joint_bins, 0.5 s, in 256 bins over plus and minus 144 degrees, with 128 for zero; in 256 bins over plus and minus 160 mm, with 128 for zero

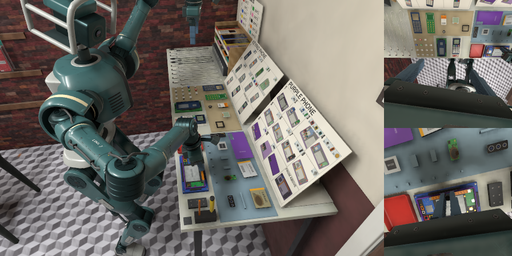R joints 95 43 -107 116 -106 70 -115, 443 -140 51, 24 5 -97, 21 -98 0, 11. L joints 155 45 -123 93 -47 106 -139, 381 263 400, 0 0 -100, 0 -100 0, 110. Torso joints 386. Base. Camera 488 -760 776, -9 75 -65, 99 11 -2

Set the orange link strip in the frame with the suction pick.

127 128 128 128 127 128 129 0 128 128 128 128 128 128 128 255 128 128 128 128
